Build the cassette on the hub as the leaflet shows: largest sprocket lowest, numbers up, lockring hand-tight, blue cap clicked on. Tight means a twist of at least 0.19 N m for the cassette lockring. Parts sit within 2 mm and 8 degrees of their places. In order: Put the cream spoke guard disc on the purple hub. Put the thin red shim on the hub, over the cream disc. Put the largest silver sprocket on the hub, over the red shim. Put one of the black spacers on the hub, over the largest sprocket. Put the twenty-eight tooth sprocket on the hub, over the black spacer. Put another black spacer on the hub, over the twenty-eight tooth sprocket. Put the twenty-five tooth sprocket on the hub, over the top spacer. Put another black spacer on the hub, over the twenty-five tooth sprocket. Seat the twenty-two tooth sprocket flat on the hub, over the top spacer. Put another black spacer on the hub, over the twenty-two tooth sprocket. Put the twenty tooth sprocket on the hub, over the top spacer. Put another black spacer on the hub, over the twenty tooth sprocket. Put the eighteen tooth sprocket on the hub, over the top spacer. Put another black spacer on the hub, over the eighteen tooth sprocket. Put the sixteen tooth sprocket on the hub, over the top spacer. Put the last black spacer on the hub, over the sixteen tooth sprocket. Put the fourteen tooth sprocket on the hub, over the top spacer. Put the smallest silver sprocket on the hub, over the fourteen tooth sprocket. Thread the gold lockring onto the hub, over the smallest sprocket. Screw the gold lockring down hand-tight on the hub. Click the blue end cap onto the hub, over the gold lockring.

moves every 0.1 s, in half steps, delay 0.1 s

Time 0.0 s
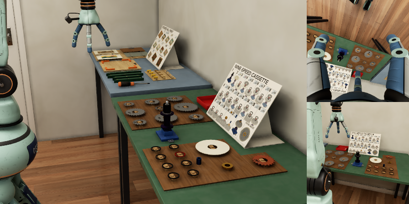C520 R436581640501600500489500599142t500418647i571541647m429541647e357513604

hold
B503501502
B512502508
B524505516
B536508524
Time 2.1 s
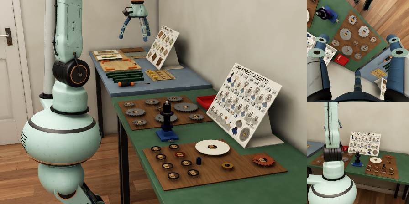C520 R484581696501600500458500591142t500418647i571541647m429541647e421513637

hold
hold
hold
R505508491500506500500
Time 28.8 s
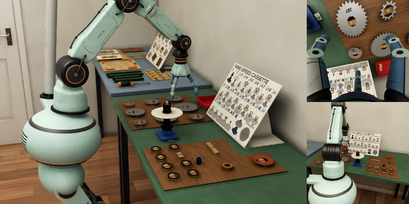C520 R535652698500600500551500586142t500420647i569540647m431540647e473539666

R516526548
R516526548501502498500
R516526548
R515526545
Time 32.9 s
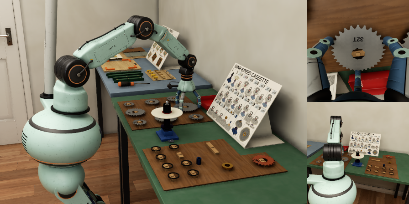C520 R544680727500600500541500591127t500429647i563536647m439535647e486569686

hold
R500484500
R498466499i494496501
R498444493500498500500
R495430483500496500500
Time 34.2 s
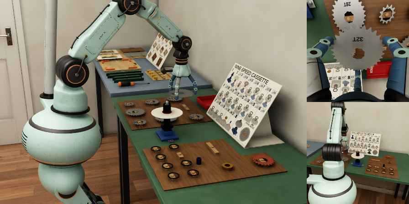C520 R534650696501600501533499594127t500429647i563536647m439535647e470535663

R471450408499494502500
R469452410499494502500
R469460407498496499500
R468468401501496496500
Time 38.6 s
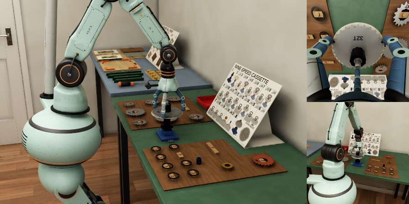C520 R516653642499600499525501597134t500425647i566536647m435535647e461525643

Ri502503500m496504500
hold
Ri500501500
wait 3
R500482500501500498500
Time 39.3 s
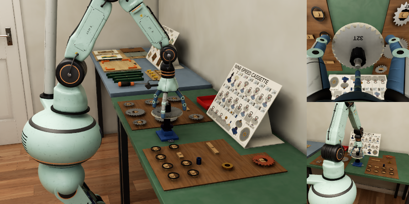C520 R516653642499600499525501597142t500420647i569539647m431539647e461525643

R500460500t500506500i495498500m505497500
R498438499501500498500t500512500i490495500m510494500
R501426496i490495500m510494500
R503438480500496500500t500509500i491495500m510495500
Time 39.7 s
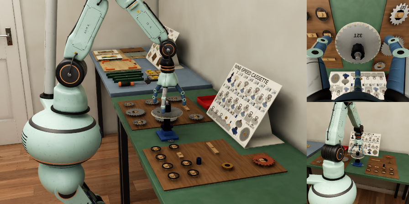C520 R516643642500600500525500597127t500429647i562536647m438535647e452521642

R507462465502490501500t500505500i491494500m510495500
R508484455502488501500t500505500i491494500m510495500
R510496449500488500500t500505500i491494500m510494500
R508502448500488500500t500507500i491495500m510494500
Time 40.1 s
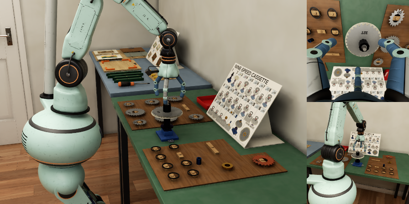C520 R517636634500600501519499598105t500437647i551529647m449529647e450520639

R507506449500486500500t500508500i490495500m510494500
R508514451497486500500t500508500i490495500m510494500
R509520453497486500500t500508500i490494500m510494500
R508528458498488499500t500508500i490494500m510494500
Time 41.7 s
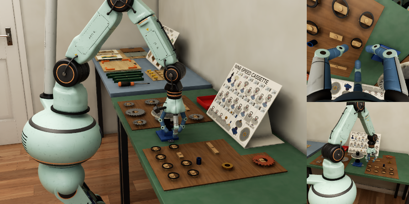C520 R522667608499600500488500599050t500465647i528516646m472516646e476536626

R498538496
R498524499500500500500
hold
hold
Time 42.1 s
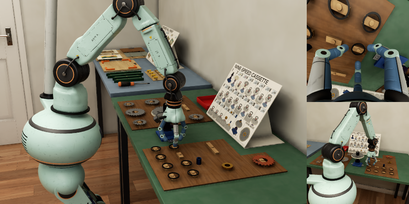C520 R522674607500600500487500599053t500466647i530517646m470517646e479539625

hold
R502510501
R502522504
R502528504500498500500
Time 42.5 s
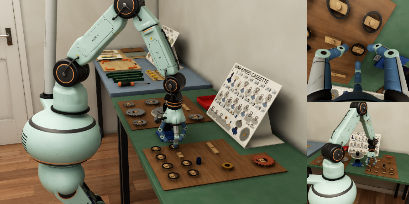C520 R522676607500600500487500599053t500466647i530517646m470517646e480540625

R502526501
R500516500
hold
hold
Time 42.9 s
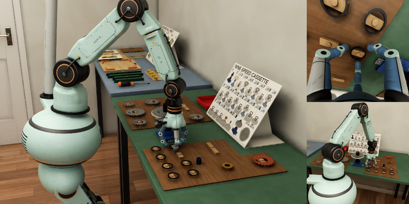C520 R522680607500600500486500599053t500466647i530517646m470517646e483542624

Rt500505500i496497500m504498500
hold
Rt500505500m504498500
Rt500505500i496498500m504498500
Rt500505500i496498500m504498500
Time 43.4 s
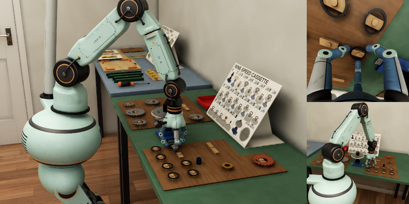C520 R522680607500600500486500599044t500471647i526515646m474516646e483542624

Rt500505500i496498500m504498500
Rt500501500i499500500m500499500
Rt500503498i496498498m504497498
hold
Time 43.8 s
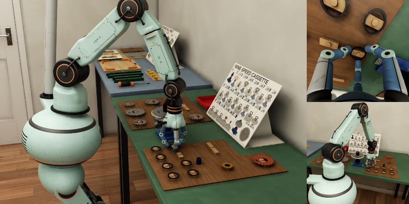C520 R522680607500600500486500599039t500474647i524514647m475515647e482542624

Rt500505498i495497498m505497498
hold
hold
R500486500
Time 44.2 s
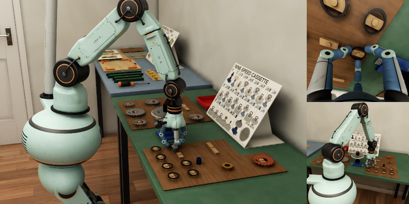C520 R522680607500600500486500599038t500474646i524514646m476514646e483542624

R500470500500502500500
R500452500500506500500
R499436504500510500500
R498420519500518500500
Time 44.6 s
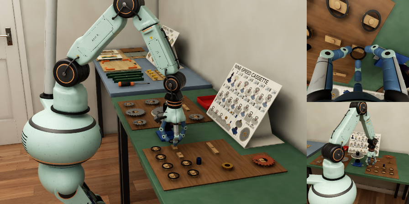C520 R522672607500600500489500599038t500474646i524514646m476514646e479539625

R495412532500526500500
R492410542499530502500
R492412545500532503500
R493414548502534501500
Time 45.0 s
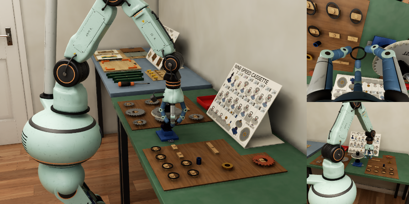C520 R521650616500600500512500599038t500474646i524514646m476514646e463526633

R492420549500532500500
R486434563502528494500
R480454576504526488500
R478478579505522484500
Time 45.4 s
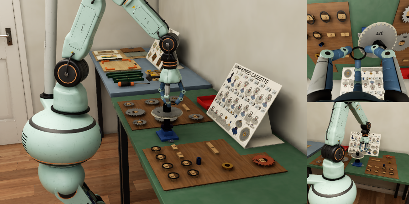C520 R518637627504600500532499595038t500474646i524514646m476514646e452520637

R479498575504516482500
R485518554503510487500
R492530529503504492500
R499534512
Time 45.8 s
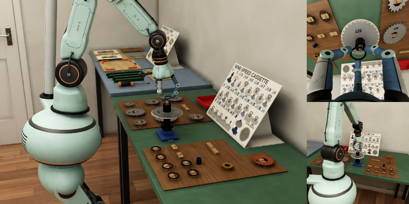C520 R515639642515599501541492591038t500474646i524514646m476514646e443517641

R500532503
R500520500
hold
hold
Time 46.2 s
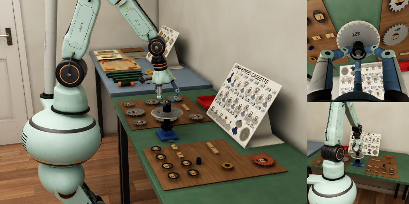C520 R515643642516599502541492591038t500474646i524514646m476514646e446518642

hold
R497504500
R497506500502500501500
R499506502
hold
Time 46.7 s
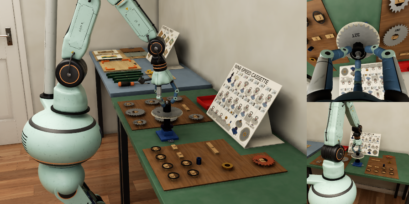C520 R514644642515599503541491591038t500474646i524514646m476514646e447519642

R503502500
R506502499t500503500i495497499m505498499
R506502499
R504502501
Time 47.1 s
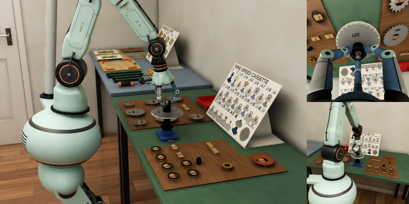C520 R515645642515599503541491591038t500474647i524514646m476515646e448519642

R504502501499500507500
R504502501499500514500
R504500501498500519500
R503500500498500522500
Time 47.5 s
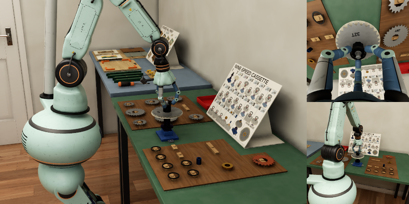C520 R516645642508600502542495591038t500474647i524513647m477515646e452521642

R502502501499500514500
R500502500
hold
hold
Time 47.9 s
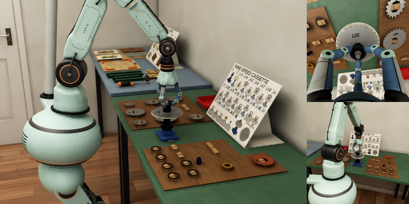C520 R516645642500600501542499591038t500474647i524513647m477515646e454522642

R500512500
R500524500
R500530500
R500528500i496498499m503497499
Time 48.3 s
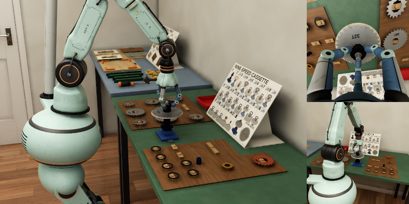C520 R516649642500600501542499591038t500474647i524513647m477515646e457523642

R500516500t500501500i499499500m501499500
Rt500499500i501501500m499501500
Rt500496500i503502500m497502500
Rt500494500i504503500m496503500
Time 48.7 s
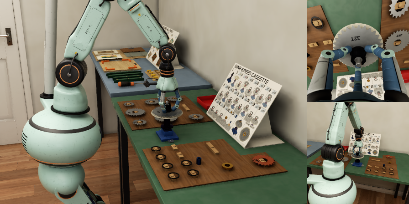C520 R516651642500600501542499591040t500474647i525514647m475515647e459524642

Rt500490500i506503500m493503500
Ri503502500m496501500
Rt500493500m498500500
Rt500496499
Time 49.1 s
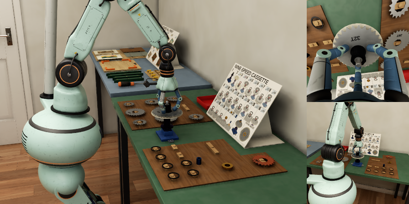C520 R516652642500600501542499591054t500464647i530517647m470518647e459524642

Rt500498499
Rt500502500
Rt500504500
hold
R500498500t500495500i506504500m494503500
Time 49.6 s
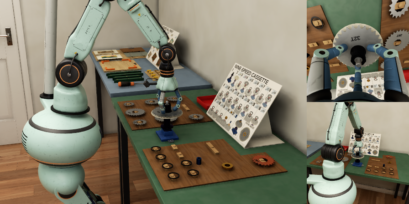C520 R516652642500600501542499591053t500464647i530517647m470518647e459524642

R500484500t500482500i517510499m481510499
R500464500497500500500t500470500i526515499m472516499
R502442501t500472500i528516500m472516500
R501432506t500480500
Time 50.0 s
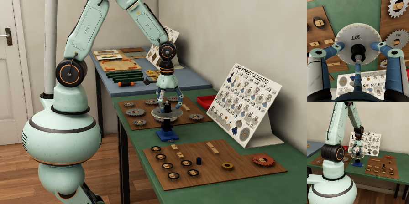C520 R516646642500600500542500591096t500443647i547527647m451528647e454521642

R501444518500502500500t500489500
R501464534i503502499
R501484544500504500500
R502496550500506500500
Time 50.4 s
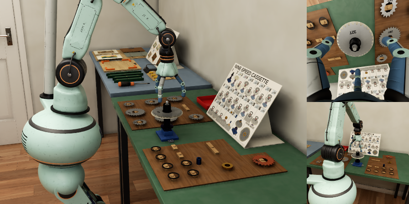C520 R516635647500600500543500590128t500428647i562536647m438536647e448519643

R502500550502506501500
R502502550502504501500
R500504548500504500500
R502508550500504500500
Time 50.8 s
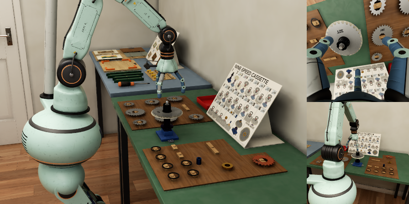C520 R516636658500600500547500588128t500428647i562536647m437536647e449520646

R503514548500506500500
R501520547502506501500
R499524543
R500530538501504498500
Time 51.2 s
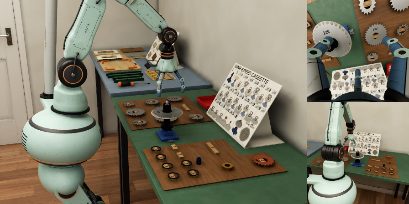C520 R517639668499600500550501586128t500428647i562536646m437536647e453522650

R500534536501504498500
R500538533500504500500
R500538528
R502540527500502500500
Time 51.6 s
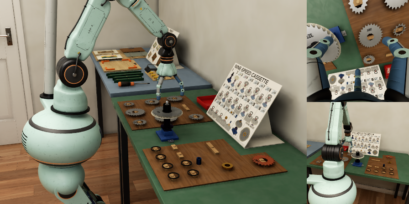C520 R517647676500600499553501585128t500428647i562536646m437536647e459526654

R499542527501504498500
R499542527501504498500
R499540527500504500500
R502540527
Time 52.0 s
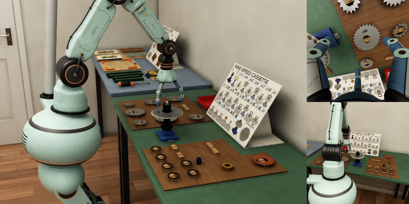C520 R517656682500600500555500584128t500428647i562536646m437536647e464530659

R502542527502502501500
R500544526503504500500
R500544523501504498500
R499544517
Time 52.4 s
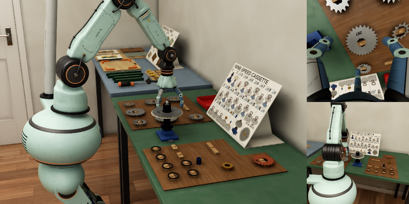C520 R517665688500600500557500582128t500428647i562536646m437536647e470536664

R500542510
R499536504
R499522502
hold
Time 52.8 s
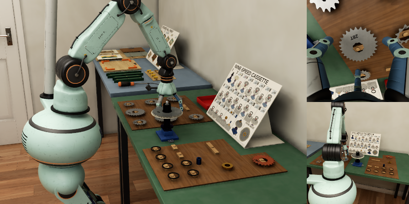C520 R517673690500600500557500582128t500428647i562536646m437536647e474540667

hold
hold
R500512500
R500526500
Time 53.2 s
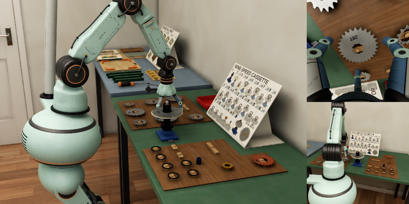C520 R517675690500600500557500582128t500428647i562536646m437536647e474541667

R500530500500502500500
R500526500
R500516500
hold
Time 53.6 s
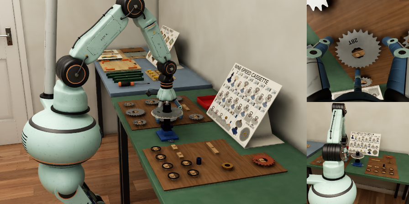C520 R517680690500600500558500581128t500428647i562536646m437536647e477544669

hold
Rt500506500i495497500m504498500
hold
hold
Ri495497500m503498499
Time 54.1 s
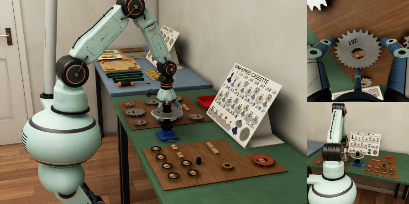C520 R517680690500600500558500581118t500433647i557533646m441534647e477544669

Ri495497500m504498500
Rt500501500m504498500
Rt500503499i501500500m505497500
Ri501501500m501500500
Rt500500499i499499500
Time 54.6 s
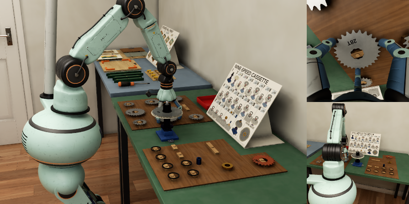C520 R517680690500600500558500581113t500435647i555532646m445532646e477544669

Rt500502501i492495501m504497501
Ri493496501m505496501
Rt500504501i493496501m506496501
Ri495497500
Rm506498500
hold
Rt500503500i496498500m504498500
Rt500501500i499499500m501499500
Rt500499500i501501500m499500500
Rt500497500i503502500m497501500
Rt500495500i504502500m496502500
hold
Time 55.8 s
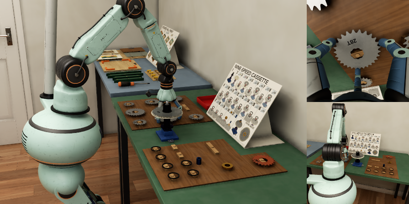C520 R517680690500600500558500581118t500431647i557532646m442533646e477544669

Rt500498500i504502500
Ri502502500m499501500
Rt500501500
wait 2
R500502500
Rt500506500i495497500m505498500
R500502500
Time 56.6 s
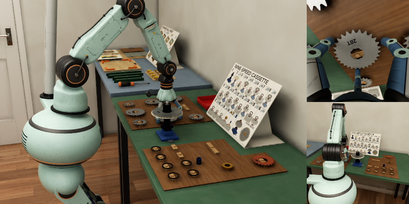C520 R517680690500600500558500581120t500431647i559534646m441534646e477544669

Ri495497500m505497500
Rt500498500i495497500m505497500
Ri495497500m500499500
Rt500501501i495497501m504497501
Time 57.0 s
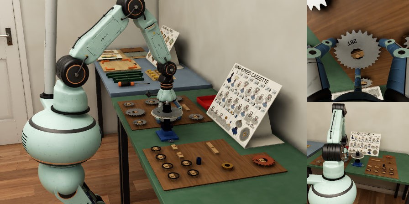C520 R517681690500600500558500581113t500433647i554531646m445532646e477544669

Rt500503501m505497501
Ri496498501
Rt500503500
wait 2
R500484500i495498500
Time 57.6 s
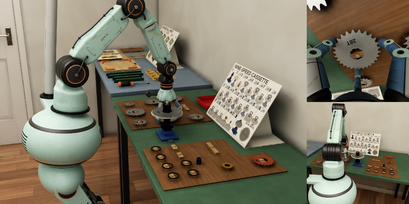C520 R517681690500600500558500581111t500434647i553530647m445531647e477544669

R500466500
R500444497
R499424489500498500500
R500414467
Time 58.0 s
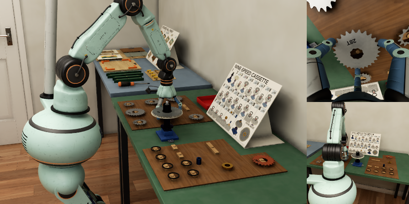C520 R517671689500600500558500582111t500434647i553530647m445531647e471537665

R501412447
R501412437
R499414433499498502500
R501414432
